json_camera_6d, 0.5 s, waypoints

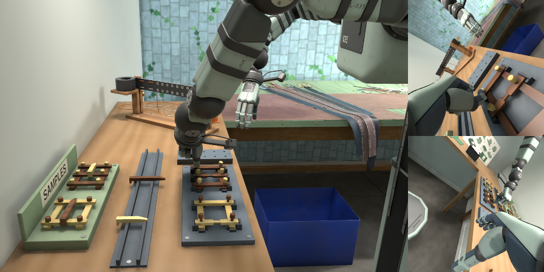R 141 -45 1113, 1 94 34, -38 32 -87, 81, tips 13 -10 103, 18 89 104, 3 90 105, -11 90 102. L -33 73 876, -11 87 47, 4 48 -88, 0, tips 28 -47 94, 17 -35 54, 4 -34 54, -8 -32 49. Base. Camera 399, 1 -94 -34
{"right": {"position": [0.141, -0.045, 1.113], "rotation": [0.923, 0.124, -0.363, -0.384, 0.315, -0.868], "gripper": 0.081, "thumb": [0.013, -0.010, 0.103], "index": [0.018, 0.089, 0.104], "middle": [0.003, 0.090, 0.105], "ring": [-0.011, 0.090, 0.102]}, "left": {"position": [-0.033, 0.073, 0.876], "rotation": [0.993, 0.079, 0.088, 0.040, 0.481, -0.876], "gripper": 0.000, "thumb": [0.028, -0.047, 0.094], "index": [0.017, -0.035, 0.054], "middle": [0.004, -0.034, 0.054], "ring": [-0.008, -0.032, 0.049]}, "base": [0.000, 0.000, 0.000]}

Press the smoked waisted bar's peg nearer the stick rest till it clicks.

{"right": {"position": [0.142, -0.046, 1.113], "rotation": [0.923, 0.123, -0.364, -0.384, 0.309, -0.870], "gripper": 0.081, "thumb": [0.013, -0.010, 0.103], "index": [0.018, 0.089, 0.104], "middle": [0.003, 0.090, 0.105], "ring": [-0.011, 0.090, 0.102]}, "left": {"position": [-0.031, 0.082, 0.841], "rotation": [0.993, 0.081, 0.089, 0.040, 0.480, -0.876], "gripper": 0.000, "thumb": [0.029, -0.054, 0.087], "index": [0.017, -0.035, 0.054], "middle": [0.004, -0.034, 0.054], "ring": [-0.008, -0.032, 0.050]}, "base": [0.000, 0.000, 0.000]}
